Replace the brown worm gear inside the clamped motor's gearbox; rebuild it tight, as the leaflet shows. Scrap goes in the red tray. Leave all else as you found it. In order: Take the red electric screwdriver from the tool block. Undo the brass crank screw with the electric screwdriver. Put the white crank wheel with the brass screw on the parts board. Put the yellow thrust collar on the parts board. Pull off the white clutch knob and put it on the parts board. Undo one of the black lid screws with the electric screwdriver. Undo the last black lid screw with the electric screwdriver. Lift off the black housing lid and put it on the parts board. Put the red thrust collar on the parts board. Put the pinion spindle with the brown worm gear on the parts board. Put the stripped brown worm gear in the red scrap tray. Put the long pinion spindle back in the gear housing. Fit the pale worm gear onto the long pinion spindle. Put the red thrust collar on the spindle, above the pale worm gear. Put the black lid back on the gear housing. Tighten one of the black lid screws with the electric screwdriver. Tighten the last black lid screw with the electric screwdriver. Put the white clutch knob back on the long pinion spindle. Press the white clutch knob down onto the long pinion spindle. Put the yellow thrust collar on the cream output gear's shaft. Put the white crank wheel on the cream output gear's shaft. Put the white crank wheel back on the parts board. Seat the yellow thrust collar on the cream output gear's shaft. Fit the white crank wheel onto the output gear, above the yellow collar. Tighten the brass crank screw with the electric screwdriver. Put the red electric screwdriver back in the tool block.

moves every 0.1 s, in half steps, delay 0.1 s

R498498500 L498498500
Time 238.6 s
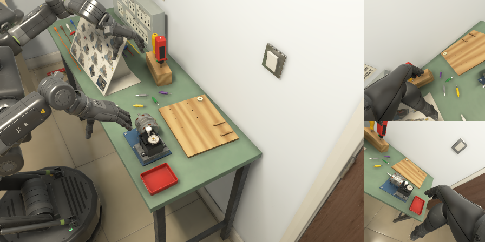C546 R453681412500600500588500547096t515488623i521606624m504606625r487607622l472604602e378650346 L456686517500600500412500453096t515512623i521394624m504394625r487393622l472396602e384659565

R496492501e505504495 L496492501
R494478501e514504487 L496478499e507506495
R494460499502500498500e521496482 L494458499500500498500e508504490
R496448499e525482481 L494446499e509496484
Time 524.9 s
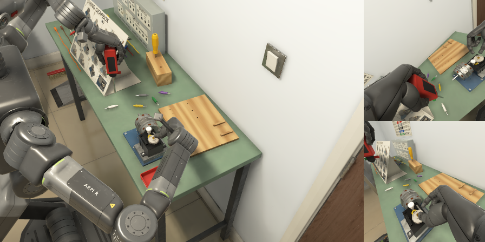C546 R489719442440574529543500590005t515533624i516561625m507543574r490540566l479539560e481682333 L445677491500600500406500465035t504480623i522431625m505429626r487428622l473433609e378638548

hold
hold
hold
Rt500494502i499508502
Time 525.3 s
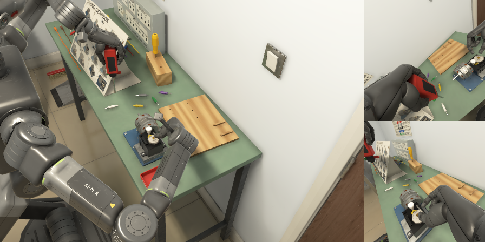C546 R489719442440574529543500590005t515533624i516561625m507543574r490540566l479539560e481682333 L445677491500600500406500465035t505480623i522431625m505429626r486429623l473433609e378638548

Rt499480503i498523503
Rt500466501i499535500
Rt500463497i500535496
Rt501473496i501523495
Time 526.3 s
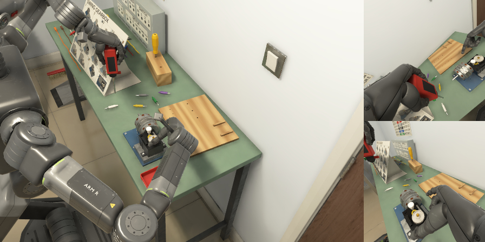C546 R489719442440574529543500590071t515488623i515605623m507543574r490540566l479539560e481682333 L445677491500600500406500465035t505480623i522431625m505429626r486429623l473433609e378638548

R494500499493500485500t500515499i500483495
R492502501490500479500t500511494i500487488
R488504502489498474500t500511488i501489485
R486504503486498470500t501511484i500496492
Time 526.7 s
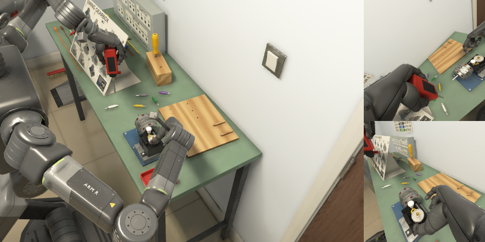C546 R489719442446580526543500590044t515505623i515585619m507543574r490540566l479539560e481680333 L445677491500600500406500465035t505480623i522431625m505429626r486429623l473433609e378638548

R486506501484498466500t500505491i501497494
R486506501484500466500t500503494i500500499
R484506501484500466500t499502501i500496499r500500499l500500499
R484506503484500466500t500500499i500499499r500500501l501500500
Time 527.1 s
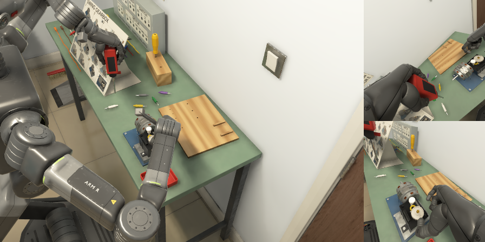C546 R487721442464592516542500591032t516514609i516579609m507543574r490540566l479539560e483678334 L445677491500600500406500465035t505480623i522431625m505429626r486429623l473433609e378638548

R486506503485498466500t500502499i500498499r500500499 Lt510462487r501507499
R486506503486498468500t501506498i501495498m500500497r500500498l500501498
R488506500487498472500t500500498i500501499m499500500r501500500l500501500
R488504502489498476500t500499499i500502500r500500501
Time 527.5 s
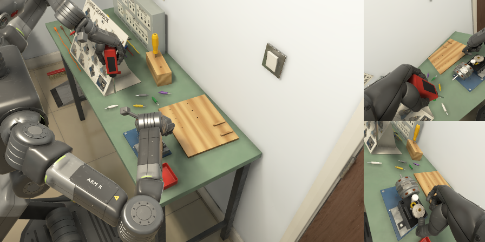C546 R486723442486599506541500591028t516517608i516576608m507543573r490540565l479539559e485679338 L445677491500600500406500465035t506480623i522431625m505429626r486429623l473433609e378638548

R492502501493500483500m500500502l500500501
R494502501496500489500
R496500499497500494500
R498500498
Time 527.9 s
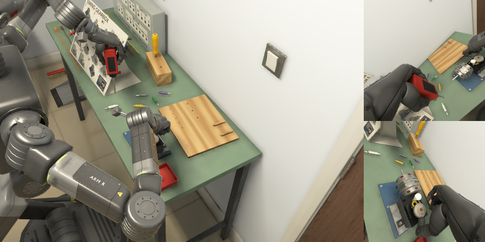C546 R485724442499600501541500591029t516516607i516578608m506543574r490540566l479540559e486680341 L445677491500600500406500465035t506480623i522431625m505429626r486430623l473433609e378638548

hold
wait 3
R500498498
hold
hold
